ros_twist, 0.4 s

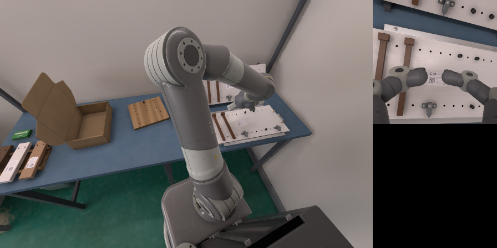R 423 -378 168, 44 -27 -86, -11 -96 24, 19, tips 0 -23 158, 30 124 157, 0 20 160, -30 125 157. Base. Head -23 53. Camera 8 128 747, 56 -24 -79, -39 -92 0

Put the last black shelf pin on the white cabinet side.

twist: {linear: {x: 0.009, y: 0.178, z: 0.096}, angular: {x: -0.21, y: -0.06, z: 0.56}}
gripper: {position: 0.019}
thumb: {thumb_x: 0.000, thumb_y: 0.000, thumb_z: 0.000}
index: {index_x: 0.000, index_y: 0.000, index_z: 0.000}
middle: {middle_x: 0.000, middle_y: 0.000, middle_z: 0.000}
ring: {ring_x: 0.000, ring_y: 0.000, ring_z: 0.000}
cmd_vel: {linear: {x: 0.000, y: 0.000}, angular: {z: 0.000}}
head: {pan: 0.00, tilt: 0.00}
